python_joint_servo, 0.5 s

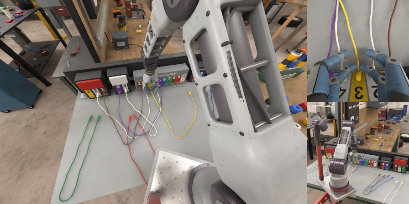R joints -38 47 96 0 39 -79, 701 360 48, -4 -2 -100, -45 89 0, 33, tips 19 -24 146, 18 24 147, -18 9 144, -18 -8 145. Torso joints 484. Base. Head 16 55. Camera 242 210 594, 55 16 -82, 28 -96 0
arm.servo_j([-0.665, 0.815, 1.683, 0.007, 0.686, -1.382])
arm.gripper.move(0.033)
arm.move_thumb(0.019, -0.024, 0.146)
arm.move_index(0.018, 0.024, 0.147)
arm.move_middle(-0.018, 0.009, 0.144)
arm.move_ring(-0.018, -0.008, 0.145)
torso.move(0.484)
base.move(0.000, 0.000, 0.000)
head.move(0.282, 0.962)

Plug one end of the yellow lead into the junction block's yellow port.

arm.servo_j([-0.663, 0.824, 1.651, 0.006, 0.700, -1.384])
arm.move_thumb(0.019, -0.024, 0.147)
arm.move_index(0.018, 0.025, 0.147)
arm.move_middle(-0.018, -0.007, 0.136)
arm.move_ring(-0.018, 0.008, 0.137)
